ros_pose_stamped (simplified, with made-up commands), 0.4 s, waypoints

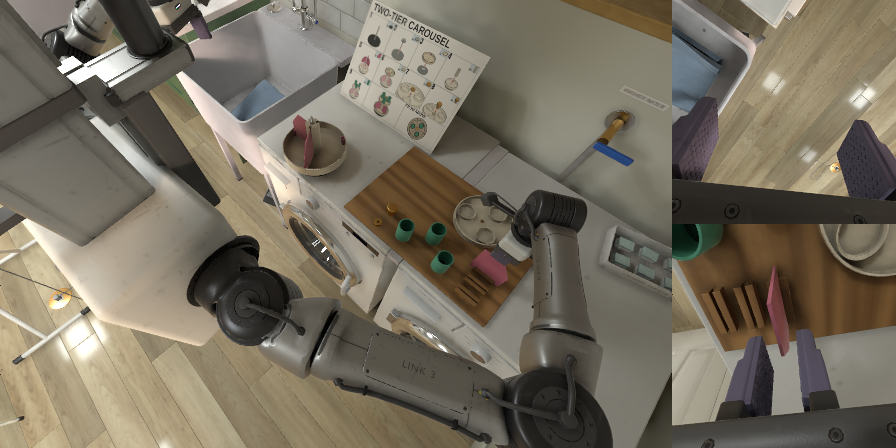R 470 -500 137, 0 0 -100, 99 -11 0, 22. L 375 377 320, 7 -19 -98, -94 -34 0, 94. Base. Camera 37 -388 770, 35 31 -88, 64 -77 -2
right_pose: {position: {x: 0.4704, y: -0.5000, z: 0.1369}, orientation: {x: 0.745, y: 0.667, z: 0.000, w: 0.002}}
right_gripper: {position: 0.0220}
left_pose: {position: {x: 0.3748, y: 0.3771, z: 0.3195}, orientation: {x: 0.813, y: -0.572, z: 0.087, w: 0.058}}
left_gripper: {position: 0.0940}
base: {forward: 0.0000, left: 0.0000, turn_left: 0.000}

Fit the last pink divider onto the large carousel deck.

right_pose: {position: {x: 0.4657, y: -0.4996, z: 0.0991}, orientation: {x: 0.741, y: 0.671, z: 0.000, w: 0.001}}
base: {forward: 0.0000, left: 0.0001, turn_left: 0.000}
